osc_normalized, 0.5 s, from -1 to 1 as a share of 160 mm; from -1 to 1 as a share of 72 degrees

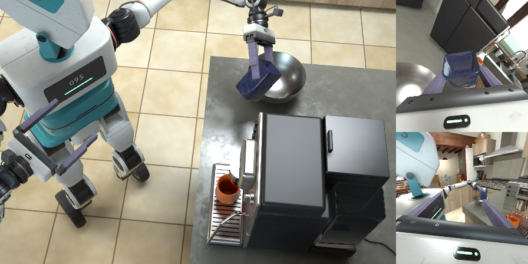R 331 -101 1325, -22 97 -7, 95 20 -22, 128. L 457 499 1129, 76 -51 -41, -11 -71 69, 85. Camera 1037 -273 2421, -38 32 -87, 64 77 1

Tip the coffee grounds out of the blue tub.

[0.000, 0.000, 0.000, 0.000, 0.000, 0.000, -1.00, -0.051, 0.097, -0.079, -0.190, 0.071, 0.106, -0.26]
